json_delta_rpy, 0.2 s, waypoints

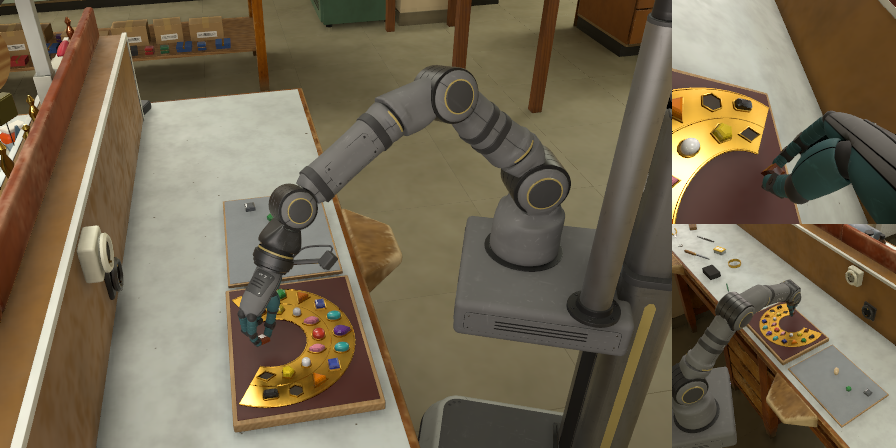R 468 384 52, 0 -1 -100, 42 91 -1, 3, tips 13 28 105, 13 50 106, 6 37 55. Base. Camera 154 1106 808, 20 -79 -57, -97 -23 -3

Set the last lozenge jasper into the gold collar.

{"arm": {"position": {"x": -15.8, "y": 39.6, "z": -6.5}, "rotation": {"roll": 0.5, "pitch": 0.1, "yaw": 10.0}, "grip": 0.00, "thumb": {"thumb_x": 0.2, "thumb_y": 7.4, "thumb_z": -2.2}, "index": {"index_x": 1.0, "index_y": -6.9, "index_z": -2.1}, "middle": {"middle_x": -0.1, "middle_y": 0.0, "middle_z": -0.2}}, "base": {"forward": 0.1, "left": -0.1, "turn_left": 0.0}}
